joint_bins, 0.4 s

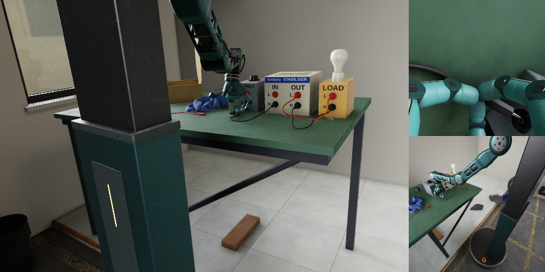R joints -24 42 52 4 -109 18, 586 211 11, 41 4 -91, 90 11 41, 2, tips 0 -7 134, 8 5 140, -9 5 140. Torso joints 745. Base. Camera -435 -523 305, 70 65 -30, 66 -74 -8

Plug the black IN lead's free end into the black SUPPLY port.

132 136 113 128 135 123 0 128 128 128 128 128 128 128 128 128 128 128 128 128
